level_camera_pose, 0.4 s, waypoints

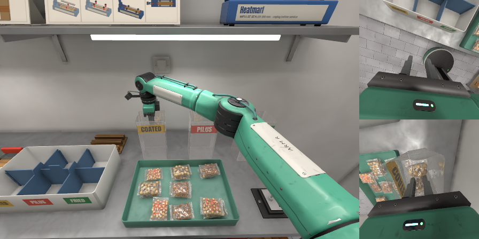R -135 423 581, 1 100 0, -9 0 100, 20. L -504 313 112, -2 99 14, 99 0 17, 36. Base. Head -9 34. Camera 1439, 0 57 82, 100 0 0
R466606395501600500491500600020 L374578278498599514599500517036 B500500500 E500500

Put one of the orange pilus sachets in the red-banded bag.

R466607395501600501491500600048
